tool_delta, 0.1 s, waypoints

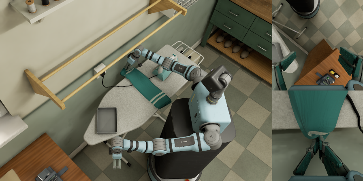R 54 1648 1287, -31 95 0, -62 -21 -75, 6. L -5 1561 521, 0 100 0, 4 0 -100, 120. Camera 2571, 6 84 54, 100 -7 0

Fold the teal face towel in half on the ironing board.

R490492525500499500514 L500501500
